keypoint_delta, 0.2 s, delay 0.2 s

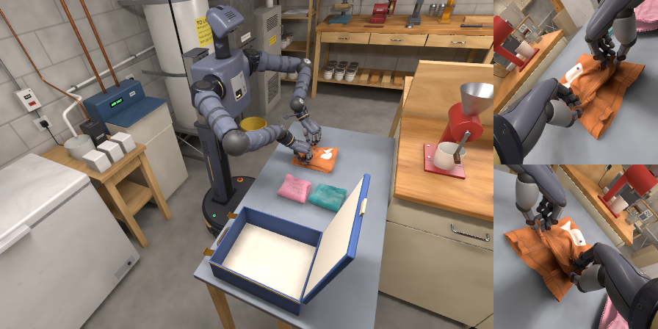R 210 817 986, 10 100 1, 99 -10 -5, 1, tips 16 42 122, 21 57 124, 4 58 124, -13 55 121, -27 57 110. L 273 817 1111, 5 99 -9, -63 10 77, 1, tips 16 -41 123, 21 -57 125, 4 -56 125, -13 -53 122, -27 -55 109. Base. Camera 854, -6 64 77, 100 9 0

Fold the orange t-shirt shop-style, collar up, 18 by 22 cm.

R502498497490501503499502503t499494501i500502501m500503501r500507500l499506500 L504498500483502515502501493t499510501i500494500m500494500r500491500l500491500 B500500500
